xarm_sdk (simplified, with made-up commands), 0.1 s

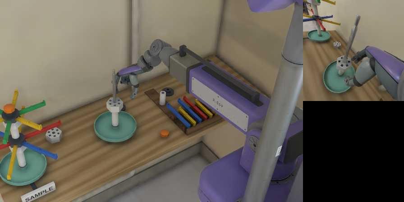R 663 134 172, -19 28 -94, 83 56 0, 54, tips 15 13 122, 23 82 123, 7 82 123, -9 31 78, -18 32 70. Base. Camera -457 808 1297, 61 -44 -66, -56 -83 3
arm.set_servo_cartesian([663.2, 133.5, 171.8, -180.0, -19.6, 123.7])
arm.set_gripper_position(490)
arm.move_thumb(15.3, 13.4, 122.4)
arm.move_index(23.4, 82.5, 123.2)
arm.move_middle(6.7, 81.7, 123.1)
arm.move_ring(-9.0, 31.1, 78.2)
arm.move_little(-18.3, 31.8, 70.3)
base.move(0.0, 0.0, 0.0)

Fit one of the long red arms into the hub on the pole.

arm.set_servo_cartesian([639.4, 81.5, 167.7, -179.4, -17.1, 133.0])
arm.set_gripper_position(333)
arm.move_thumb(15.3, 21.4, 122.4)
arm.move_index(23.4, 72.5, 123.2)
arm.move_middle(6.7, 70.7, 123.1)
arm.move_ring(-9.2, 31.0, 77.8)
arm.move_little(-17.8, 32.1, 71.0)
base.move(0.0, -0.1, 0.0)
